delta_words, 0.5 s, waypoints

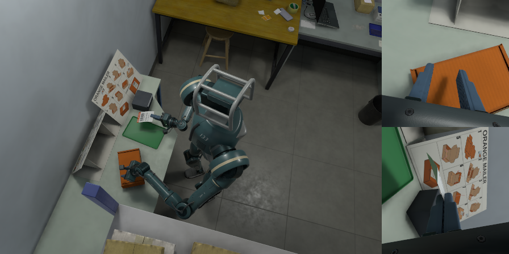R -162 1531 812, -91 17 38, -18 -98 1, 0. L -300 1537 440, -59 79 14, 27 3 96, 36. Base. Camera 1671, 5 90 44, 100 -5 0

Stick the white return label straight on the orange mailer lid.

R left 58 down 10 near 196 ccw 13 tipright 1 close 1 L right 0 tipaway 0 B500500500
